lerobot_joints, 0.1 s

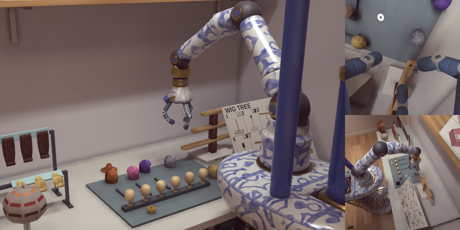R joints 15 42 22 89 -19 54 23, 573 -4 195, -2 -2 -100, 99 -17 -2, 52, tips 0 -41 143, 27 15 134, -27 15 134. Torso joints 588. Base. Camera -736 963 747, 78 -55 -30, -58 -82 1
{"j1.pos": 15.1, "j2.pos": 42.0, "j3.pos": 22.1, "j4.pos": 89.2, "j5.pos": -19.2, "j6.pos": 53.9, "j7.pos": 23.2, "grip.pos": 37, "thumb_x.pos": 0.0, "thumb_y.pos": -40.7, "thumb_z.pos": 143.1, "index_x.pos": 26.6, "index_y.pos": 15.3, "index_z.pos": 133.7, "middle_x.pos": -26.9, "middle_y.pos": 15.2, "middle_z.pos": 133.8, "t1.pos": 588.3, "forward.pos": 0.0, "left.pos": 0.0, "turn_left.pos": 0.0}

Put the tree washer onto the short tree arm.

{"j1.pos": 13.8, "j2.pos": 42.0, "j3.pos": 20.9, "j4.pos": 95.4, "j5.pos": -19.3, "j6.pos": 47.4, "j7.pos": 27.3, "grip.pos": 27, "thumb_x.pos": 0.0, "thumb_y.pos": -28.7, "thumb_z.pos": 133.1, "index_x.pos": 23.6, "index_y.pos": 14.3, "index_z.pos": 132.7, "middle_x.pos": -23.9, "middle_y.pos": 14.2, "middle_z.pos": 132.8, "t1.pos": 588.3, "forward.pos": -0.2, "left.pos": 0.0, "turn_left.pos": 0.0}
